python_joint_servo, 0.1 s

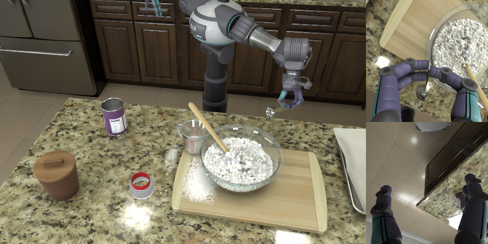R joints 159 19 51 93 -28 -88 -42, 274 -85 329, 0 0 -100, 0 100 0, 83, tips 0 -50 96, 8 49 97, -8 49 97. L joints 133 91 86 64 -118 -104 129, 216 599 239, 21 29 -93, 96 -26 14, 0, tips 0 6 84, 8 -3 85, -8 -3 85. Torso joints 406. Camera 882 1056 843, -41 -64 -65, -83 56 -3
right.servo_j([2.777, 0.333, 0.889, 1.622, -0.489, -1.538, -0.725])
right.gripper.move(0.083)
right.move_thumb(0.000, -0.050, 0.096)
right.move_index(0.008, 0.049, 0.097)
right.move_middle(-0.008, 0.049, 0.097)
left.servo_j([2.318, 1.597, 1.500, 1.117, -2.052, -1.810, 2.259])
left.gripper.move(0.000)
left.move_thumb(0.000, 0.006, 0.084)
left.move_index(0.008, -0.003, 0.085)
left.move_middle(-0.008, -0.003, 0.085)
torso.move(0.406)

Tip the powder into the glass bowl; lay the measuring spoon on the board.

left.servo_j([2.356, 1.710, 1.524, 1.087, -2.013, -1.777, 2.362])
left.move_thumb(0.000, -0.009, 0.071)
left.move_index(0.008, 0.010, 0.073)
left.move_middle(-0.008, 0.010, 0.075)
